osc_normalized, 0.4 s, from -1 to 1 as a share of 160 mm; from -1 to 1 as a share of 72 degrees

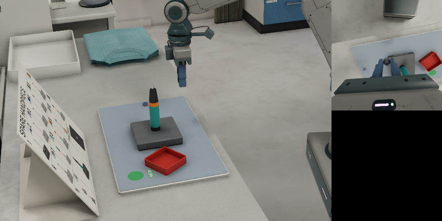R 550 -154 153, -1 1 -100, -15 99 1, 21. Base. Camera 529 1363 852, 4 -88 -47, -100 -2 -5

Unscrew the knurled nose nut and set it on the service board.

[-0.035, -0.035, -0.501, -0.005, -0.001, -0.239, 0.99, 0.000, 0.000, 0.000]
